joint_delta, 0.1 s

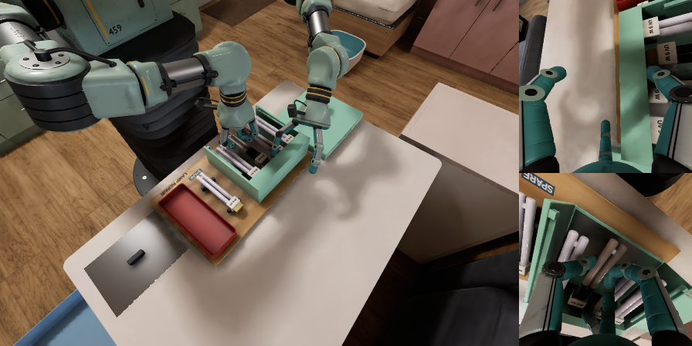R joints 94 11 -105 94 -114 90 146, 475 9 76, 0 0 -100, 0 100 0, 16, tips 0 -23 145, 4 11 140, -6 11 140. L joints 85 31 -100 74 -74 43 -142, 650 57 88, 26 -66 -71, -93 -38 0, 124, tips 0 71 146, 60 -35 147, -60 -35 147. Torso joints 275. Base. Camera 805 -278 610, -34 39 -86, 76 65 -1

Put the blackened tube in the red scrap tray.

R500507501533493501528514t500539473i473476469m529476468 L500499500498499499500498t500497501i500500501m500500500 B500500500
